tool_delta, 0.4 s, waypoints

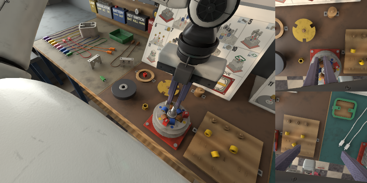R 339 260 30, 0 100 0, 79 0 -61, 128. L 112 315 220, 1 100 0, 85 0 -53, 14. Base. Camera 1253, 0 77 64, 100 0 0

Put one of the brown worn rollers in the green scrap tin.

R502479503500500538459 L500500474500500500497 B500500500
